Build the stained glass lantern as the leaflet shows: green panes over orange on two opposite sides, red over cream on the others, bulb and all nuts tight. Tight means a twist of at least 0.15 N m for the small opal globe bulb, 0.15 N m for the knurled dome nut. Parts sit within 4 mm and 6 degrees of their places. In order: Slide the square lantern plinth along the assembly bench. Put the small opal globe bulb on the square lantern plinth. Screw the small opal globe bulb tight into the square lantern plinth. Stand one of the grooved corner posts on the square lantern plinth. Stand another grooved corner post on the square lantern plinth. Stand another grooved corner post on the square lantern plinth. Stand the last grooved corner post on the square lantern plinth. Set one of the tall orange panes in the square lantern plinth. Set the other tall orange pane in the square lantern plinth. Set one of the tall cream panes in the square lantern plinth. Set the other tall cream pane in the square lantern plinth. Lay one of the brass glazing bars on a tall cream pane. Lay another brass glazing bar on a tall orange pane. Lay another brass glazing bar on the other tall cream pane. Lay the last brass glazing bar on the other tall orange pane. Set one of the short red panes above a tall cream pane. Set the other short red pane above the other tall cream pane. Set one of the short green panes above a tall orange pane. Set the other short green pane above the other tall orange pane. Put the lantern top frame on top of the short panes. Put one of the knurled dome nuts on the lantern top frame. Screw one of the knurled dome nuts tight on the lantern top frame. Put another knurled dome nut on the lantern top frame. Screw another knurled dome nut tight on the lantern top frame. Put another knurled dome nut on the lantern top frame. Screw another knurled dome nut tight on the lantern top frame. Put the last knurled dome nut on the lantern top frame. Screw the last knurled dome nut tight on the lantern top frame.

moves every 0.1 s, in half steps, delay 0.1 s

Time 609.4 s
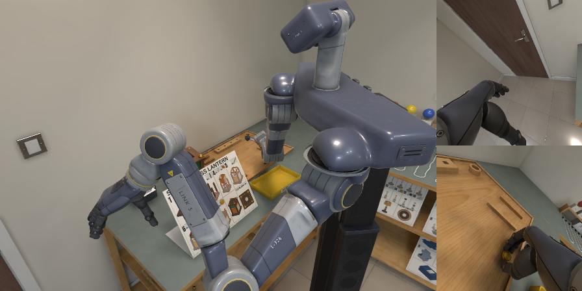C529 R562734612500600500557500582021t515527624i524563625m507564626r490540566l478539560e551661515 L443614367500600500600500506096t515512623i521394624m504394625r487393622l472396602e499626336

Rt501507498i500496499m499497498r500500497l501501498
Rt501511497i499494499m499495498l501500497
Ri499494498r500500497l501500497
Rt501511497i499493498m500494498r500500497
Rr500500497l500500497
Rr500500497
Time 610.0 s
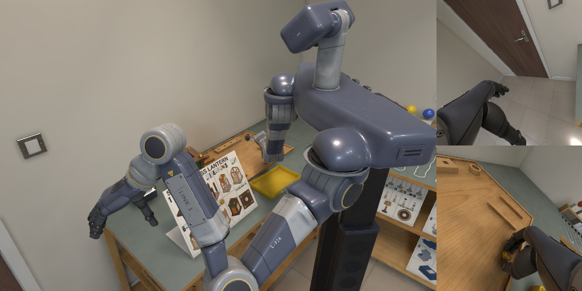C529 R562735612500600500557500582018t515529624i524562625m506562625r490540563l479539557e551661515 L443614367500600500600500506096t515512623i521394624m504394625r487393622l472396602e499626336

R501496499r500500497l500500498
R500482497r500501497l500501498
R494462497500496500500
R473446494500482500500
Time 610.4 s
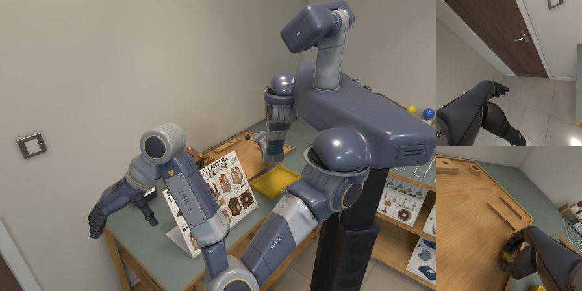C529 R562733612500600500558500582018t515529624i524562625m506562625r490540559l479539554e551661514 L443614367500600500600500506096t515512623i521394624m504394625r487393622l472396602e499626336

R449438487500468500500t500511497r499501498l500501498
R423436479500454500500
R405434475500442500500
R393438473500434500500r500502499l500501499
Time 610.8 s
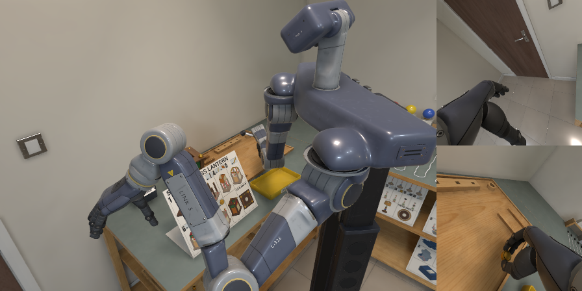C529 R551721609500600500538500593018t515529624i524562625m506562625r490541557l478541551e550665506 L443614367500600500600500506096t515512623i521394624m504394625r487393622l472396602e499626336

R389442472500432500500
R389446472499432501500
R386448472499430501500e504496510
R386452472499430501500
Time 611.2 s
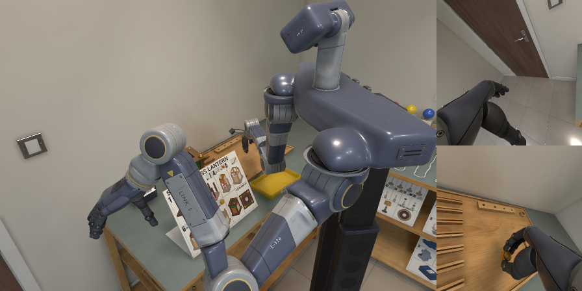C529 R530709604500600501495499600018t514529624i524561625m506562625r490543556l478542550e549666502 L443614367500600500600500506096t515512623i521394624m504394625r487393622l472396602e499626336

R386452472499430501500
R383452472500428503500
R383454472500428503500
R383456472500428500500
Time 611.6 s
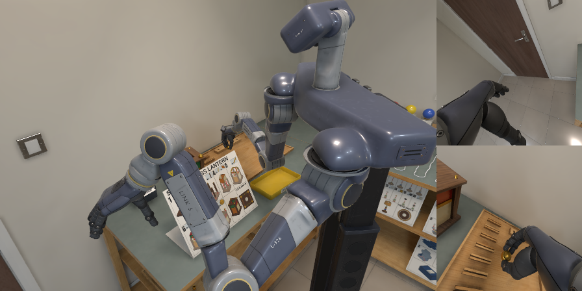C529 R501697596500600500439500579018t514529624i524561625m506562625r490543556l478542550e549664508 L443614367500600500600500506096t515512623i521394624m504394625r487393622l472396602e499626336

R383456472500430500500
R383456472499430501500
R385458470499430501500e455442573
R393460473499434501500
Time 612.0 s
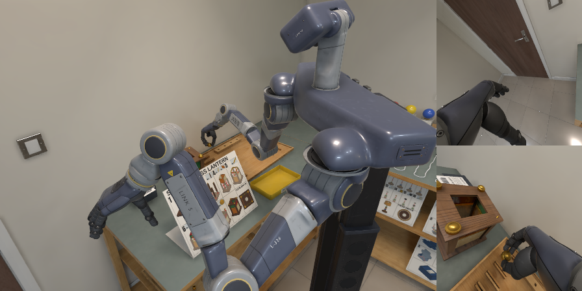C529 R475688589500600500407500536018t514529624i524561625m506562625r490543556l478542550e542656521 L443614367500600500600500506096t515512623i521394624m504394625r487393622l472396602e499626336

R409466477499444501500
R430472480499458501500
R453480486500470500500
R479488493501484501500
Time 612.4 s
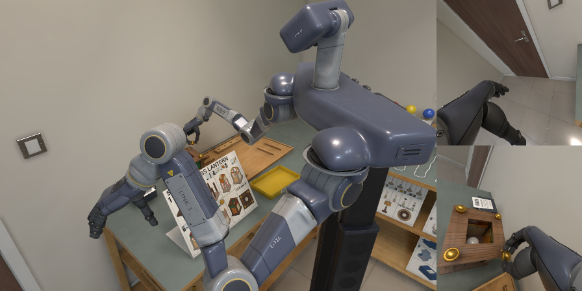C529 R454682584500600499400500494018t514529624i524561625m506562625r490543556l478542550e530643532 L442614367500600500600500506096t515512623i521394624m504394625r487393622l472396602e499626336

R496494499t502511497
hold
hold
R503498497
